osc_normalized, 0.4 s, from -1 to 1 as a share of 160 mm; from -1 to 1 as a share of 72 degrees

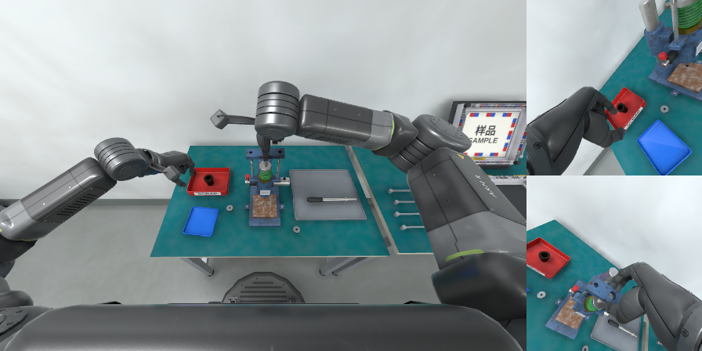R 431 -4 1085, 0 -1 -100, 100 2 0, 26, tips 14 27 123, 23 68 125, 6 68 124, -10 43 56, -22 42 51. L 419 255 972, 0 0 -100, -94 34 0, 17, tips 15 -25 124, 15 -69 125, 7 -43 74, -10 -40 66, -22 -39 59. Base. Head 0 52. Camera 70 3 1444, 61 0 -79, 0 -100 0

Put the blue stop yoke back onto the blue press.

[-0.003, 0.002, -0.024, 0.006, -0.006, -0.015, 0.79, 0.000, 0.000, 0.000, 0.000, 0.000, 0.000, 0.000, 0.000, 0.000, 0.000, 0.000, 0.000, 0.000, 0.000, 0.000, 0.001, -0.001, 0.000, 0.000, 0.000, 0.000, 0.65, 0.000, 0.000, 0.000, 0.000, 0.000, 0.000, 0.000, 0.000, 0.000, 0.000, 0.000, 0.000, 0.000, 0.000, 0.000, 0.000, 0.000, 0.000, 0.000, 0.000]
